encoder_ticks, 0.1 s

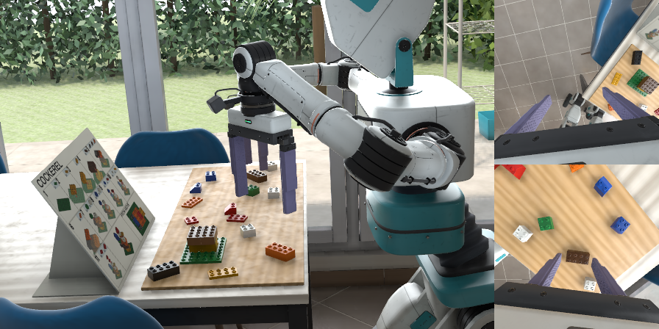R joints 121 84 -116 97 -86 95 -19, 394 -501 61, 0 1 -100, 52 -86 -1, 76. L joints 122 59 -86 104 -64 115 -90, 379 295 247, -1 0 -100, 62 -78 -1, 128. Torso joints 227. Base. Camera 387 1606 733, 1 -95 -30, -100 1 -7
3423,3001,730,3148,1073,3123,1833,76,3435,2714,1064,3236,1316,3357,1029,128,227,0,0,2048

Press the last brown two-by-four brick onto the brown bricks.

3417,3007,728,3151,1062,3114,1828,76,3434,2714,1064,3236,1316,3357,1029,128,227,0,0,2048
